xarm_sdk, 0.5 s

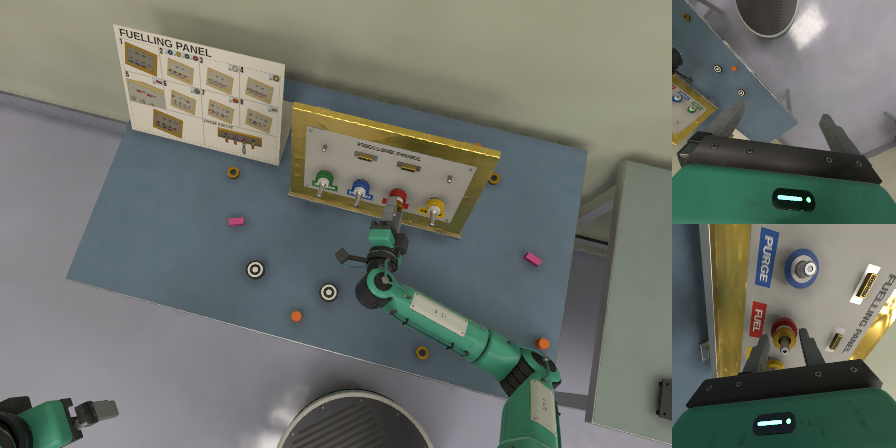R 625 -368 181, 73 -61 -31, 48 13 87, 44. L 441 239 633, 0 0 -100, 0 100 0, 110. Base. Camera 371 -102 1324, 24 -11 -97, -42 -91 0
right.set_servo_cartesian([625.4, -368.4, 180.7, 109.4, 22.9, 57.7])
right.set_gripper_position(337)
left.set_servo_cartesian([441.3, 238.8, 633.5, -179.9, -0.2, -179.9])
left.set_gripper_position(850)
base.move(0.0, 0.0, 0.0)

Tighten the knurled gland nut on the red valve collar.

right.set_servo_cartesian([625.3, -370.0, 180.2, 162.7, 71.3, 121.7])
left.set_servo_cartesian([441.4, 238.2, 633.6, -180.0, -0.1, -179.9])
base.move(0.0, -0.1, 0.0)
